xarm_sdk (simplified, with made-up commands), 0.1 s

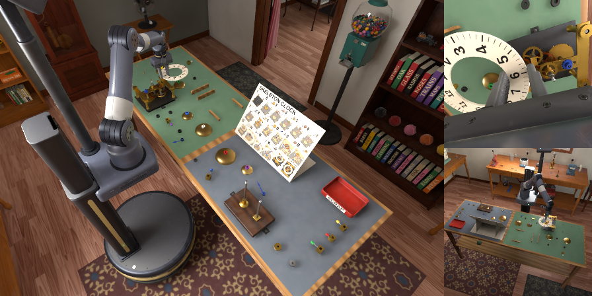R 473 366 192, 0 -1 -100, -100 1 0, 31. Base. Camera -60 -873 1099, 39 51 -77, 79 -61 -1
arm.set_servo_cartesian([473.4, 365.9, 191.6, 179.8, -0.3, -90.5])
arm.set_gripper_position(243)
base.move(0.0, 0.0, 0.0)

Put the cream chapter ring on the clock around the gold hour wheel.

arm.set_servo_cartesian([424.6, 388.7, 201.1, 179.9, -0.1, -90.5])
arm.set_gripper_position(153)
base.move(0.0, 0.1, 0.0)
